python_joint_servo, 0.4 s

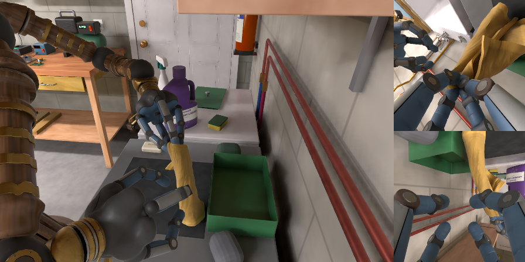R joints -22 89 120 76 138 104 5, 862 -121 222, 32 86 -38, -57 50 65, 50, tips 0 -35 179, 35 0 179, 0 35 179, -35 0 179. L joints 55 54 -87 105 61 -36 -8, 810 53 235, 59 -68 -42, -24 35 -91, 0, tips 0 6 180, 13 3 181, -2 -12 180, -10 -1 183. Torso joints 434. Base. Camera 1006 -459 610, -21 82 -52, 97 25 0
right.servo_j([-0.389, 1.547, 2.086, 1.319, 2.406, 1.809, 0.085])
right.gripper.move(0.050)
right.move_thumb(0.000, -0.035, 0.179)
right.move_index(0.035, 0.000, 0.179)
right.move_middle(0.000, 0.035, 0.179)
right.move_ring(-0.035, 0.000, 0.179)
left.servo_j([0.953, 0.951, -1.520, 1.828, 1.057, -0.624, -0.145])
left.gripper.move(0.000)
left.move_thumb(0.000, 0.006, 0.180)
left.move_index(0.013, 0.003, 0.181)
left.move_middle(-0.002, -0.012, 0.180)
left.move_ring(-0.010, -0.001, 0.183)
torso.move(0.434)
base.move(0.000, 0.000, 0.000)

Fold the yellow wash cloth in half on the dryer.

right.servo_j([-0.386, 1.556, 2.094, 1.331, 2.411, 1.833, 0.073])
right.gripper.move(0.051)
right.move_index(0.035, 0.001, 0.178)
right.move_middle(0.000, 0.036, 0.179)
right.move_ring(-0.036, 0.000, 0.179)
left.servo_j([0.955, 0.991, -1.535, 1.816, 1.141, -0.583, -0.259])
left.move_thumb(0.000, -0.024, 0.159)
left.move_index(-0.031, 0.000, 0.147)
left.move_middle(0.000, 0.031, 0.147)
left.move_ring(0.036, 0.000, 0.147)
